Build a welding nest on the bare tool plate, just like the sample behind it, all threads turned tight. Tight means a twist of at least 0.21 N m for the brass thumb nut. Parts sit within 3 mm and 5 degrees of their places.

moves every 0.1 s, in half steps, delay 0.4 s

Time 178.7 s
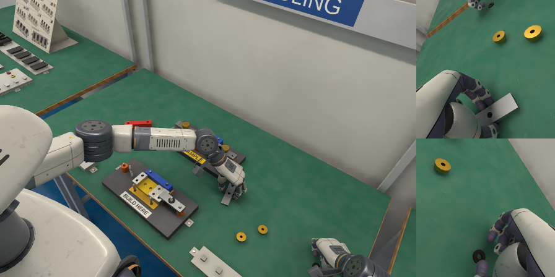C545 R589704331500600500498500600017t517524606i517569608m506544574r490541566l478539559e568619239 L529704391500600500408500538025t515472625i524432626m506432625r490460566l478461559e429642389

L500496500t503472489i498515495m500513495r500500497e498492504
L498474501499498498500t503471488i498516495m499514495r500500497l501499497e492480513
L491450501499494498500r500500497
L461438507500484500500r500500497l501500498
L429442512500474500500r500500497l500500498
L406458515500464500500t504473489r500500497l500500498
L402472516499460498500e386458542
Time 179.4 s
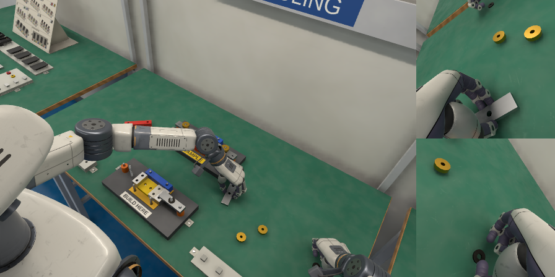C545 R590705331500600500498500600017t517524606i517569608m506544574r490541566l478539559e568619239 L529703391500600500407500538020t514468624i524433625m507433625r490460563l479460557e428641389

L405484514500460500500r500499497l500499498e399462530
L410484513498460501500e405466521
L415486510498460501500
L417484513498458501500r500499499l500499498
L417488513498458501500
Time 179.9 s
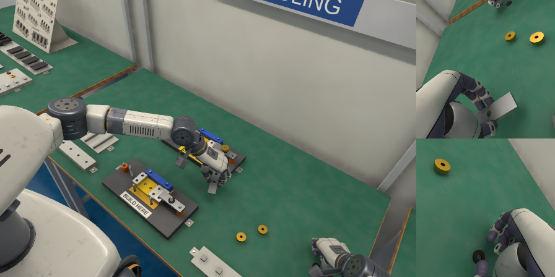C545 R589704331500600500498500600017t517524606i517569608m506544574r490541566l478539559e568619239 L510691394501600500401501512020t515468624i524433625m506433625r490460559l479460554e403629402

L420486514500458500500
L419486512500458500500r499499499
L420486511498460501500
L419488512498460501500e432494489
L417486513498460501500e432492486
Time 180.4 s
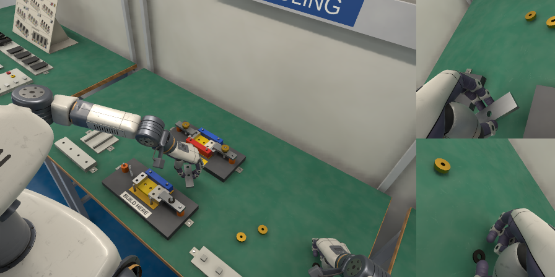C545 R589704331500600500498500600017t517524606i517569608m506544574r490541566l478539559e568619239 L491688397500600500402500481020t515468624i524433625m506433625r490458557l478459551e386626403

L411484515501458502500e430490482
L406484515501458502500e422492478
L399484516500462500500e416490470
L396486515498464501500e410490464
L410496513498472501500e427494465
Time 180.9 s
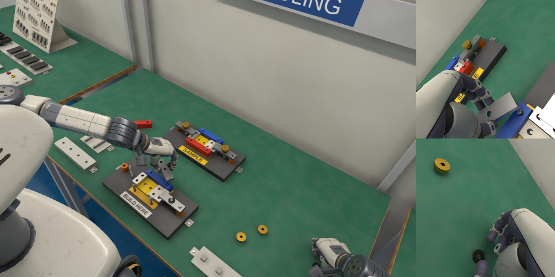C545 R589704331500600500498500600017t517524606i517569608m506544574r490541566l478539559e568619239 L471684401501600500414501449020t515468624i524433625m506433625r489458556l478458551e368625401

L435508508499480503500e450502473
L465512505e473502485
L489506502
L501500502500500500500
hold
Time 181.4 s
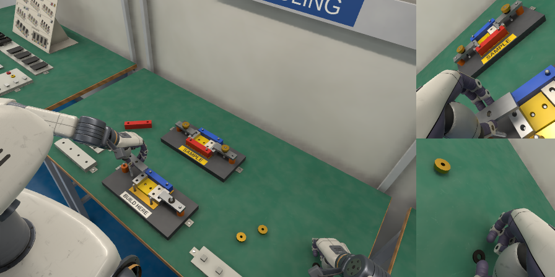C545 R589704331500600500498500600017t517524606i517569608m506544574r490541566l478539559e568619239 L447681404501600500434501425020t515468624i524433625m506433625r489458556l478458551e348623394

L500498500
R499506498 L499498498
R499518498499500498500 L498500497499500498500
R499524496 L498502497
R499522498 L499504498
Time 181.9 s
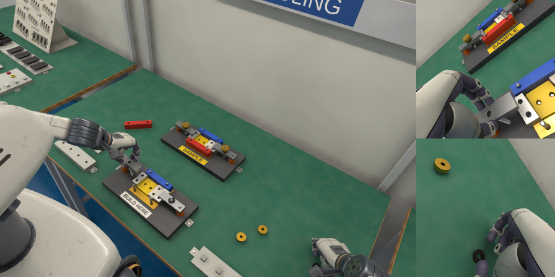C545 R589704331500600500498500600017t517524606i517569608m506544574r490541566l478539559e568619239 L443683405500600500438500422020t515468624i524433625m506433625r489458556l478458551e344624392

R500514500 L502506499
R500512500 L502510499
L500514500
L500518500
L500520500
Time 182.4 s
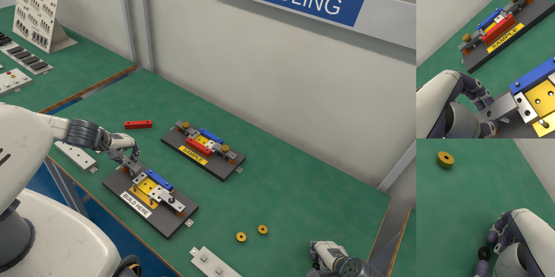C545 R589708331500600500498500600017t517524606i517569608m506544574r490541566l478539559e569619240 L442684405501600499438500422020t515468624i524433625m506433625r489458556l478458551e344624391

L502522499
L500522500
Rt500500501i499501502 L500524500
R501504497 L500520500
hold
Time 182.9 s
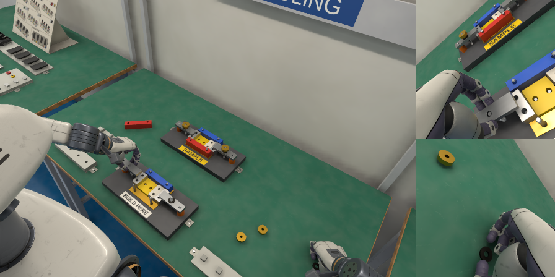C545 R589709331500600500498500600017t517524606i517569607m506544574r490541566l478539559e569619241 L442688405501600499438500422020t515468624i524433625m506433625r489458556l478458551e344627391

hold
hold
hold
hold
R502502496498500501500t500505500i500495501 Lt501486496i499508498m500507498
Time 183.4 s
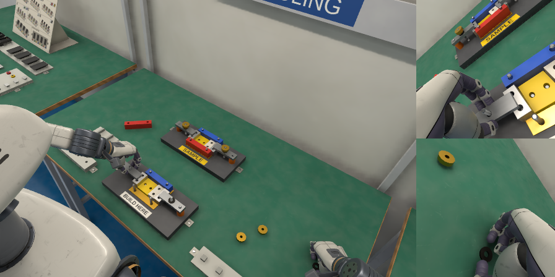C545 R589709331500600500497500600016t517525607i517569607m506544574r490541566l478539559e569619241 L442692404501600499438500422020t515468624i524433625m506433625r489458556l478458551e344629391

R503500493 Lt500501500i500501500m500501500
Ri501495500 L501498502t500502500i500498500m500498500
Ri501495500 L501494502t500503500i500496500m500496500
Rt501502500i501495500 L499474503500498500500t500507500i500494500m500494500r500501502l500501501
Rt500497500i500495500 L498454511500496500500t501507499r501503503l501503503
Rt500499499i500499499 L495454542500488500500t501504500i499500500m501500500r500501506l501502505e499472503
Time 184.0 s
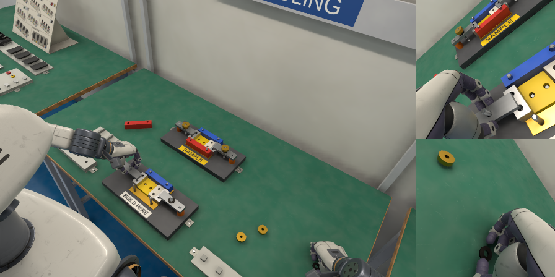C545 R589709331500600500497500600012t517528607i517566608m506544574r490541566l478539559e569619241 L443692405501600499438500422022t515470625i524433625m506433625r489458556l478458551e344628391

R501500497t500503498i500498498m500500498r500500498l501500499 L491466576500478500500i500502500m500502500r500501504e503478505
R500492500i500498498m500500497r500500497l501500497 L490488602500468500500i500502500m500502500r500500503l500500502e514486510
R498482501i501496499m500500497 L488504610500464500500r500500502l500499503
R498476504i501495498m500500497r500500497l501500498 L486512614501460502500r500500502
R492474506m500500497r500500497l500500498 L487516608501460502500r500500502
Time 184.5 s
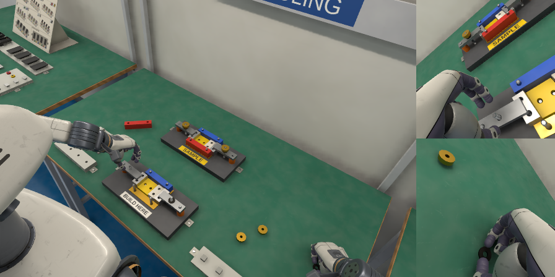C545 R589709330500600499497501600009t517528607i518561608m506544574r490541566l478539559e569619240 L442684410501600499442500418035t515478624i524428625m506428625r490460560l478461555e344624392

R477468513m500500497l500500498 L487516606501460502500r500500502l500500501
R457462522m500500497r500500497l500501498 L488514603502460499500r500500502e545506520
R432462535 L487514606502460499500r500500502e548502521
R411470547m500500497r500501498l500501498 L487514608503460501500l501501501
R396480554 L487514613501462502500
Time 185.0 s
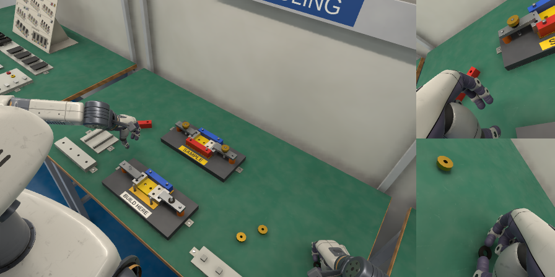C545 R589705330500600499497501600008t518530607i518562608m506544569r490540562l479539556e568619238 L439685434500600499467499406033t515477625i524429625m506429625r490460564l478460558e349625395

R393486556 L488516610501466502500
R394490553m500501499r500501499 L490524592501474502500
R392490554 L492530566503482501500
R392490554e523496576 L498524536e524512503
R392490554 Le511502502
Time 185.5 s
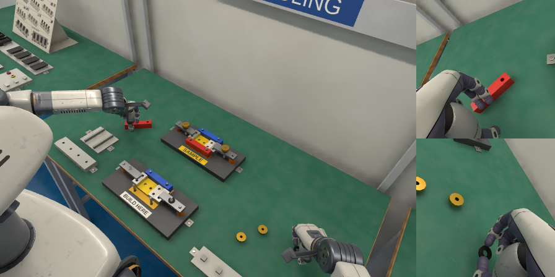C545 R572697339500600500497500600008t518530607i518562608m506544565r490541558l478541553e569618240 L436689460501600500500500400033t515477625i524429625m506429625r490460566l479461559e361626399

R395488555 L501502502
R394490553 L500500500500500500500
R392490554
R392490554 L500500500
R392490554e490508628
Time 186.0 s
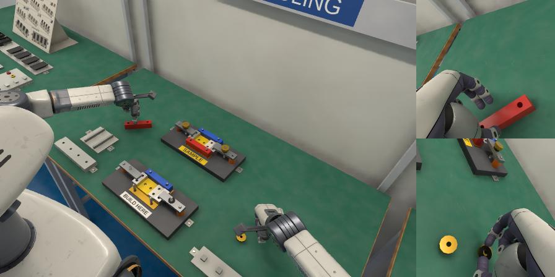C545 R545694353500600500497500600008t518530607i518562608m506545564r490542558l478541552e574618256 L435694475500600500514500401033t515477625i524429625m506429625r490460566l479461559e371629401

R392488554e479506633
R395488555e472506628
R394490553e458508630
R392490554e450510626
R392490554e440510621
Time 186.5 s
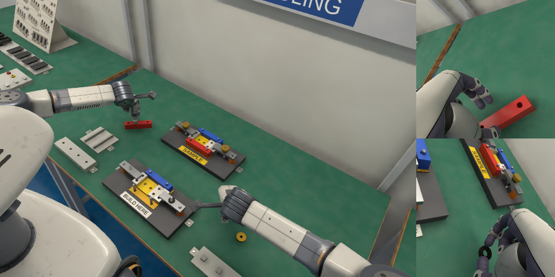C545 R519692366500600499497501600008t518530607i518562608m506545564r490542558l478541552e575620284 L435694475500600500514500401033t515477625i524429625m506429625r490460566l479461559e371629402

R395488555e434504613
R394490553e425506607
R394492553e418508600
R393488556e411502593
R395490552e408504582
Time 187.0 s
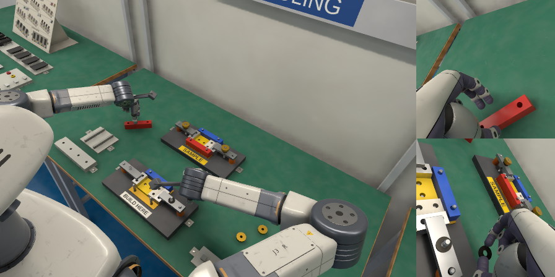C545 R490689381500600499498501600008t518530607i518562608m506545564r490542558l478541552e562621321 L435694475500600500514500401033t515477625i524429625m506429625r490460566l479461559e371629401

R394490553e405504574
R397492551e408504563
R401494550e405504555
R417504542
R438512530
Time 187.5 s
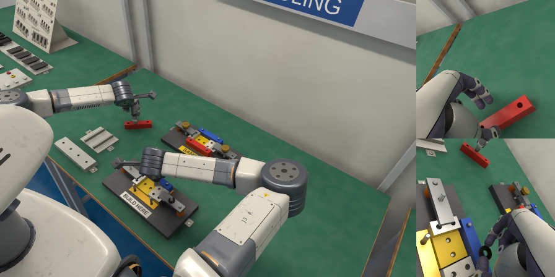C545 R467687393500600499498501600008t518530607i518562608m506545564r490542558l478541552e544622340 L435694475500600500514500401033t515477625i524429625m506429625r490460566l479461559e371629402

R466510518
hold
R500500500
hold
hold
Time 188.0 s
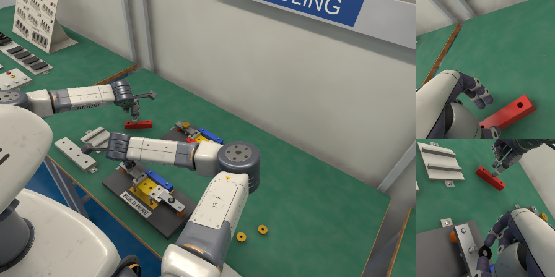C545 R445687404500600499498501600008t518530607i518562608m506545564r490542558l478541552e523624352 L435694475500600500514500401033t515477625i524429625m506429625r490460566l479461559e371629402

hold
R500506500 L500514500
R497512499501500502500 L502528499
R497516499 L502534499
R500512500 L500526500
R504508502 L500520500
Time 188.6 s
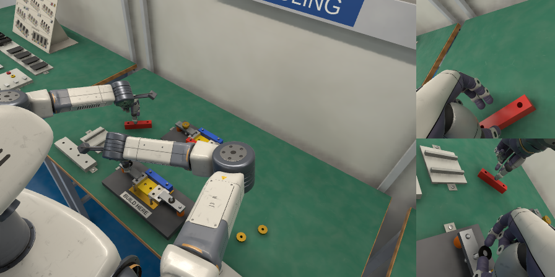C545 R443687405500600499498501600008t518530607i518562608m506545564r490542558l478541552e522625353 L435694475500600500514500401033t515477625i524429625m506429625r490460566l479461559e371629401

R506504501 L502518499
R504506499 L500514500
R501508502
R500510500
R498510501
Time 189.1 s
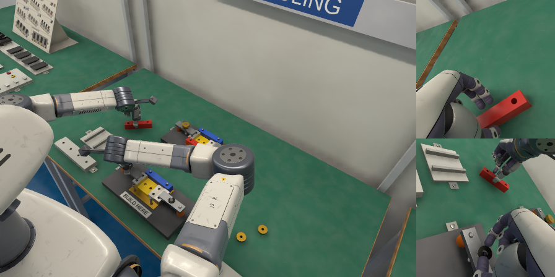C545 R443690405499600500497500600008t518530607i518562608m506545564r490542558l478541552e522627353 L435700474500600500514500401033t515477625i524429625m506429625r490460566l479461559e372632401

R500516500
R498520501
R500516500
Rt498502498
hold
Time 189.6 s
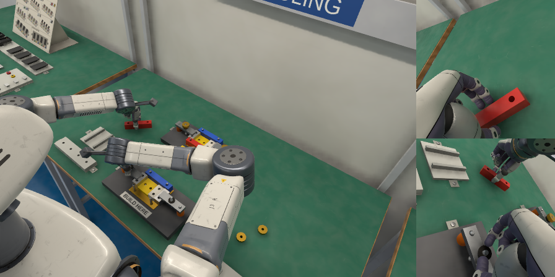C545 R443692405499600500498500600008t518530607i518562608m506545564r490542558l478541552e522628353 L435702474500600500514500401033t515477625i524429625m506429625r490460566l479461559e373633401

hold
hold
R500502500t499501499i500497499 L503502501t500494500i500505500m500505500
R500500500t501500500i500499500 L503504501
Rt500498500i500502500 Lt500494500i500505500m500505500
